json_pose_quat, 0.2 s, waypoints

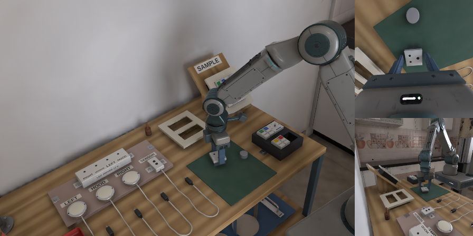R 513 197 39, -1 -1 -100, -96 27 0, 57. Base. Camera -208 698 886, 71 -35 -61, -51 -86 -9
{"arm": {"position": [0.513, 0.197, 0.039], "rotation": [0.005, 0.606, -0.796, 0.001], "gripper": 0.057}, "base": [0.000, 0.000, 0.000]}

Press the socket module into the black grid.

{"arm": {"rotation": [0.002, 0.606, -0.796, -0.002], "gripper": 0.033}, "base": [0.000, 0.000, 0.001]}
